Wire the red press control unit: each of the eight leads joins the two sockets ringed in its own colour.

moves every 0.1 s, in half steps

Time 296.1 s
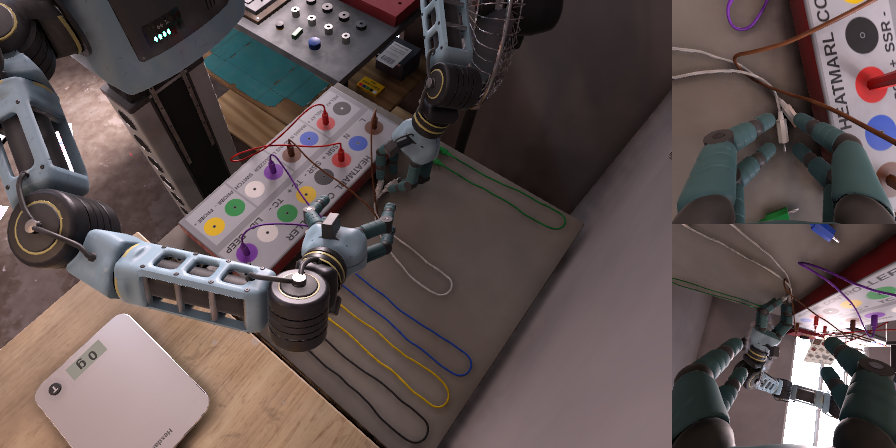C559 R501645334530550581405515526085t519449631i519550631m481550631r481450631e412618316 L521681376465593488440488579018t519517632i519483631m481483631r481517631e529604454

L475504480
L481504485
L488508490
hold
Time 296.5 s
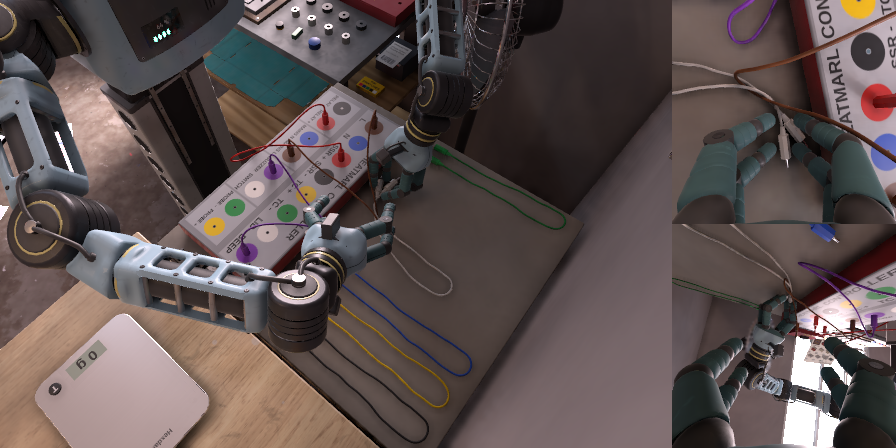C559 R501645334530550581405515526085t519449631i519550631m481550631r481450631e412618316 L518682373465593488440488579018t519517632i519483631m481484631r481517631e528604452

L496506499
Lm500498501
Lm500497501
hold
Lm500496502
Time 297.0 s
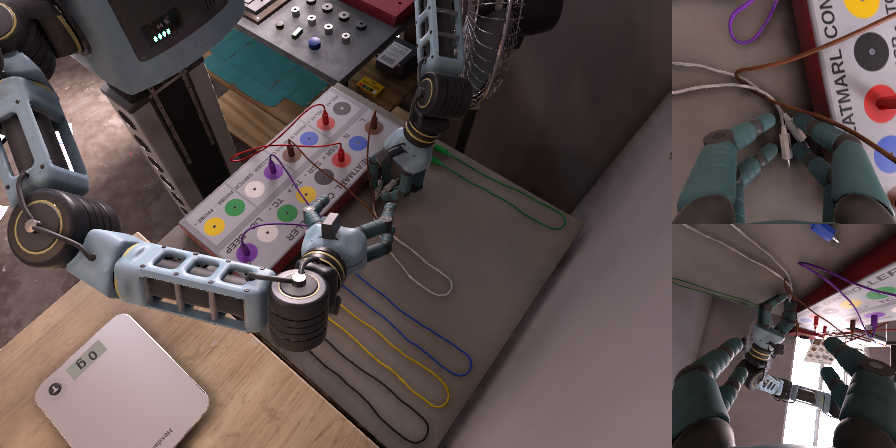C559 R501645334530550581405515526085t519449631i519550631m481550631r481450631e413618316 L518682373465593487440489579018t519517632i519483631m481485630r481517631e528605451

L494504501t500494500i500505500m500502502r500494500
L491506498m500502501
L490506497t500494500i500505500m500503501r500494500
Lt500494500i500505500m500503501
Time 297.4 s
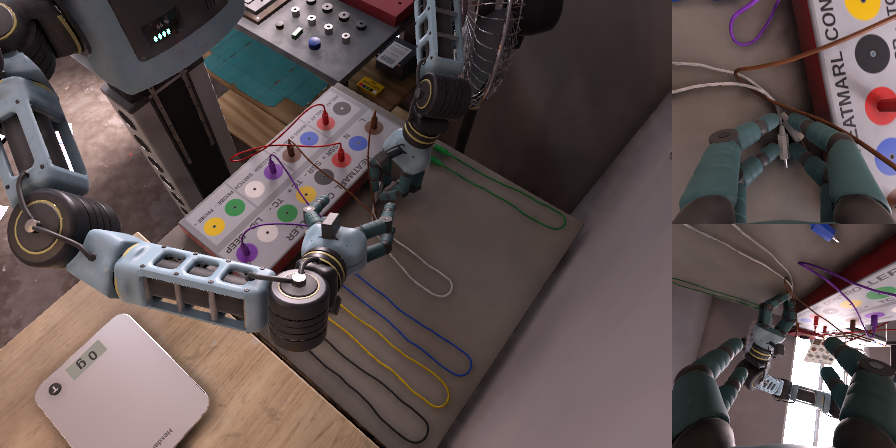C559 R501645334530550581405515526085t519449631i519550631m481550631r481450631e412618316 L517682372466593487440489579008t519512632i519487631m481488630r481513632e528605451

Lt500494499i500505500m500498501r500499499
Lt500494499i500505500m500497501r500499499
Lt500494500i500505500
Li500505500
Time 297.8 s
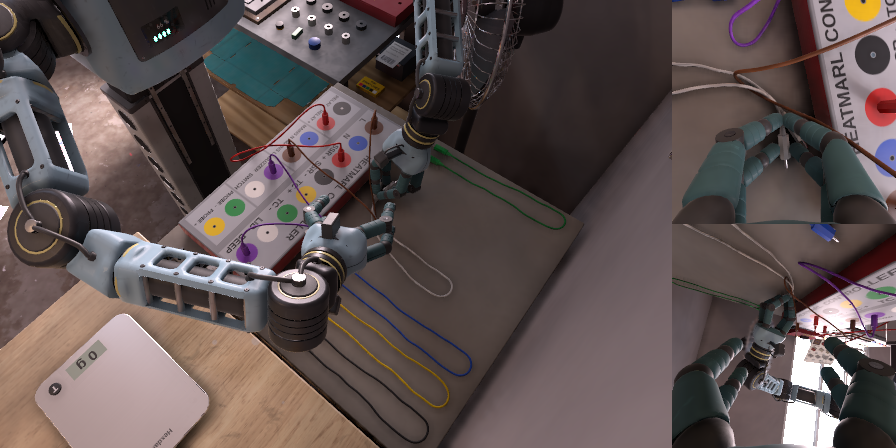C559 R501645334530550581405515526085t519449631i519550631m481550631r481450631e412618316 L517683372466593487440489579000t519505632i519492632m481488630r481514632e528605451

Lt500495500i500506500
Li500508499
Lt500496498i500506498m500499501r500496499
Lt500492496i500511494m500505499r500490497
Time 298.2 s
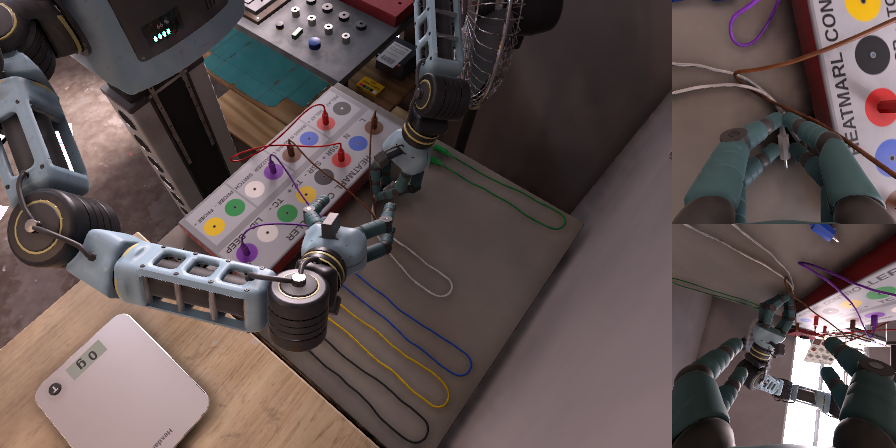C559 R501645334530550581405515526085t519449631i519550631m481550631r481450631e412618316 L517683372466593487440489579000t519504633i519492633m481488630r481513631e528605451

L494500501t500488494i500517491m500511497r500485494
L494494501t500486493i500521489m500514495r500482492
L502482507m500514494
L520468516m500514494
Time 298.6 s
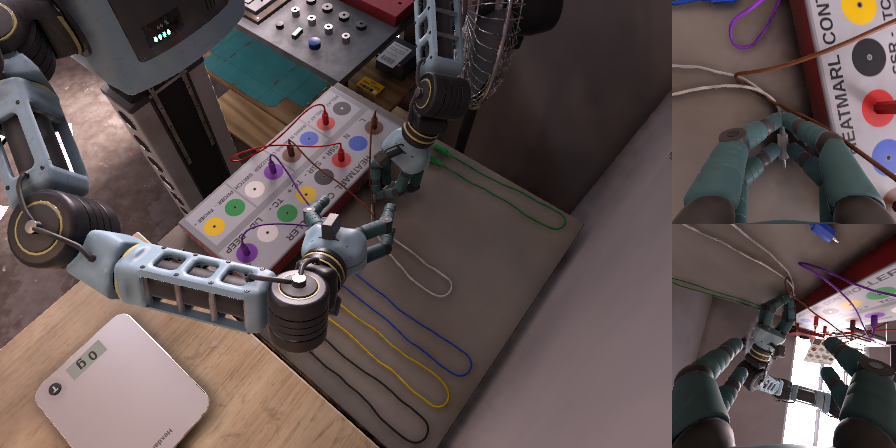C559 R501645334530550581405515526085t519449631i519550631m481550631r481450631e412618316 L517681372465593487440488579000t519503632i519493632m481489630r481511631e528604451

L538448526493492502500e509472543
L547426530480478502500
R508500512 L542414524466462504500
R523504529500502500500 L529412515455450505500
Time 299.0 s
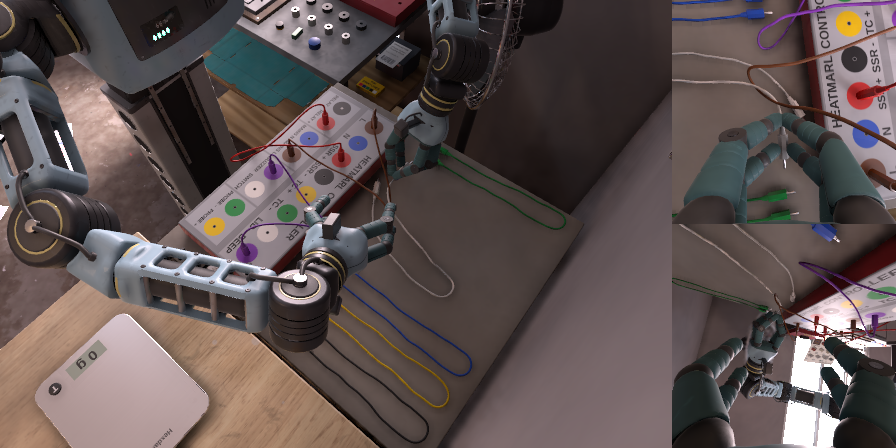C559 R502645334530550581405515526085t519449631i519550631m481550631r481450631e413617317 L523671375466591476432494574000t519503632i519493632m481489630r481511631e530600462

R547510550 L516418505447442506500
R568516572500504500500 L507424501441438507500t500493497i500511495m500505498r500493497
R581524588500506500500 L501434498444442506500t500495497i500508496m500502499r500495498
R582530599 L498444499451450507500t500496497i500507496m500503499
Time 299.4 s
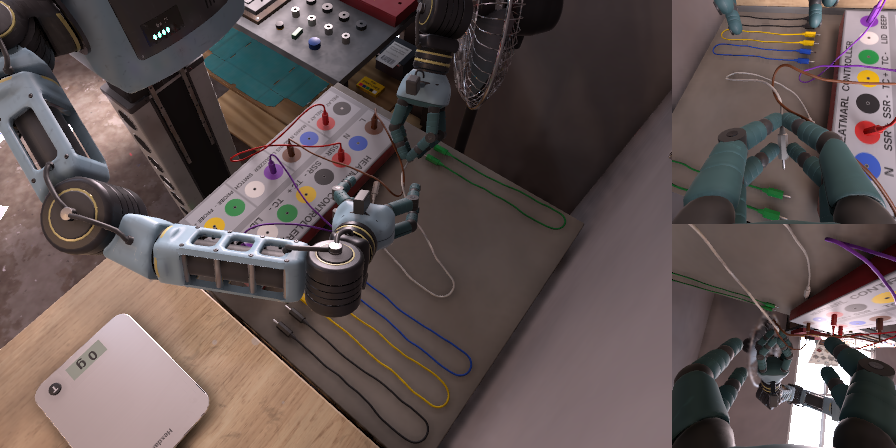C559 R511648344531550581405515527085t519449631i519550631m481550631r481450631e420619321 L526658375479577439412511546000t519503632i519492633m481488630r481511631e528598483

R571536597 L497460498465466505500t500492495i500514493m500509496r500490495
R551538584 L496476499t500487494i500520490m500515494r500484493
R529532559 L496490499492492501500m500516493r500484493
R512518533 L496496499497498500500r500485493
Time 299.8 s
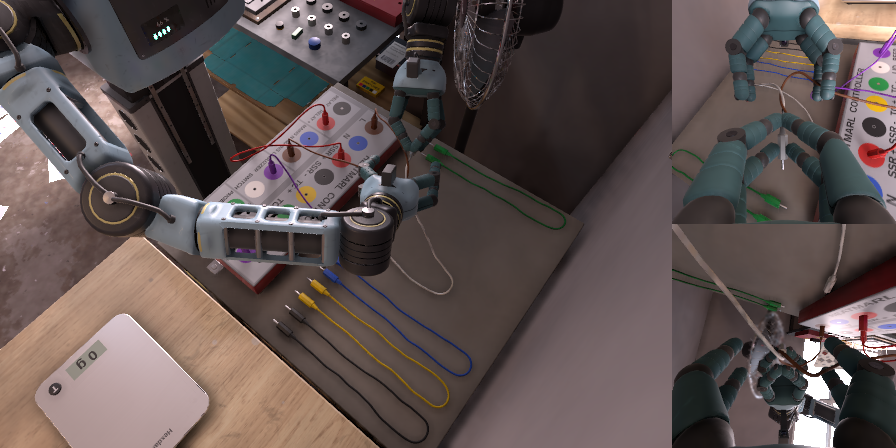C559 R522654360532550581405515528085t519449631i519550631m481550631r481450631e428621328 L527653375488566426406515529000t519503631i519492632m481488630r481509630e526599490

Li500520490
Lt500491496i500515493m500509496r500491496
Lt500492497i500513495m500507498r500493498
Lr500493497
